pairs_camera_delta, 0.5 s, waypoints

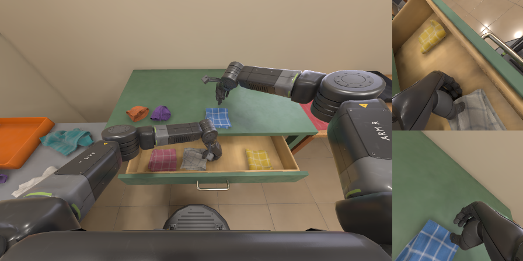R 120 -159 720, 0 64 77, -2 -77 64, 22, tips 15 29 124, 21 65 125, 4 65 125, -13 66 122, -28 68 109. L 58 144 712, -42 55 72, -91 -24 -34, 19, tips 15 -30 124, 22 -64 126, 4 -63 125, -13 -62 121, -28 -66 110. Base. Head 0 52. Camera 1417, 0 -60 -80

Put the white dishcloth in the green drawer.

R: position x=-1 y=+0 z=+0 rotation rx=+0.0 ry=+0.1 rz=-0.1 grip=+1 thumb thumb_x=+0 thumb_y=+0 thumb_z=+0 index index_x=+0 index_y=+0 index_z=+0 middle middle_x=+0 middle_y=+0 middle_z=+0 ring ring_x=+0 ring_y=+0 ring_z=+0 little little_x=+0 little_y=+0 little_z=+0 | L: position x=+22 y=-4 z=-5 rotation rx=+0.1 ry=-0.3 rz=+0.3 grip=+6 thumb thumb_x=+0 thumb_y=+2 thumb_z=+0 index index_x=-1 index_y=-3 index_z=-1 middle middle_x=+0 middle_y=-4 middle_z=+0 ring ring_x=+0 ring_y=-4 ring_z=+0 little little_x=+1 little_y=-3 little_z=-1 | base forward=+0 left=+0 turn_left=+0.0
